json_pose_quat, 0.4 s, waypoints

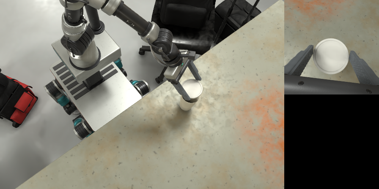R 498 258 1077, 56 22 -80, 38 -93 0, 94. Camera 709 -171 2079, -29 22 -93, 61 79 0
{"arm": {"position": [0.498, 0.258, 1.077], "rotation": [0.058, -0.931, -0.182, -0.310], "gripper": 0.094}}

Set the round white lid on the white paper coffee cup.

{"arm": {"position": [0.497, 0.259, 1.067], "rotation": [0.060, -0.931, -0.182, -0.311], "gripper": 0.090}}
